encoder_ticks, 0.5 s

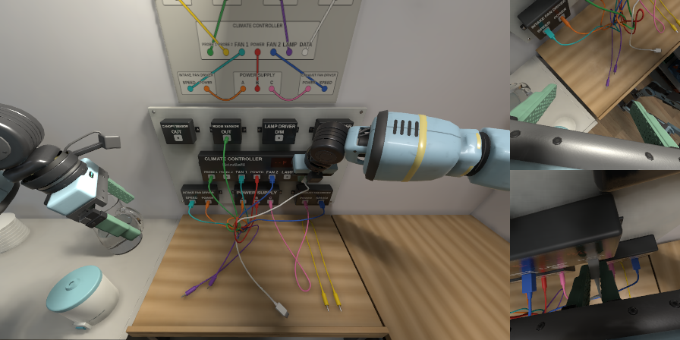R joints 129 32 -107 94 74 -66 67, 634 -161 245, 54 0 -84, 0 -100 0, 15. L joints 85 59 -34 123 94 -103 3, 429 269 301, 21 -30 -93, -81 -58 0, 110. Torso joints 446. Base. Head 0 34. Camera 181 0 578, 83 0 -55, 0 -100 0
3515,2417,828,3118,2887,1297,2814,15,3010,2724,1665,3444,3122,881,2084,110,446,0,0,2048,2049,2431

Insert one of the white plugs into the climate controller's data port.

3515,2416,829,3116,2894,1294,2810,28,3010,2724,1664,3443,3121,881,2084,110,446,0,0,2048,2049,2430
